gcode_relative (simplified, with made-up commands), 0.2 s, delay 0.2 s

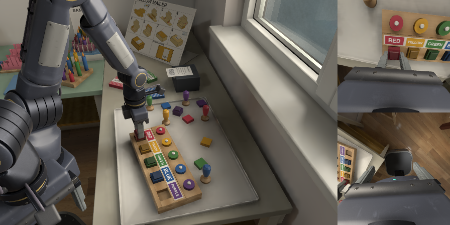R 373 56 251, 0 0 -100, 0 -100 0, 110. L 169 455 68, 0 0 -100, 87 -49 0, 32. Base. Camera 680 20 688, -50 59 -63, 77 64 -2

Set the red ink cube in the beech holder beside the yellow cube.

T2 G91 G1 X0.8 Y0.0 Z-6.2 A0.0 B0.0 C0.0 S25.9
